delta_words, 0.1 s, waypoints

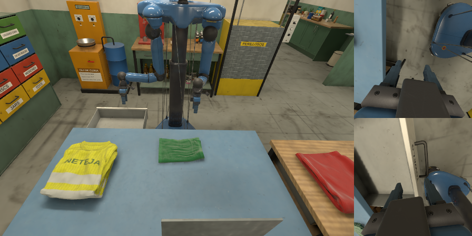R -426 861 1218, 0 98 -22, -4 22 98, 60. L 180 800 1057, 0 99 -12, -4 12 99, 60. Base. Camera 1690, 3 65 76, 100 -5 0

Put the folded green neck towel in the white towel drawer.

R right 20 up 26 near 53 tipaway 5 L right 1 up 6 near 48 tipaway 1 B500500499
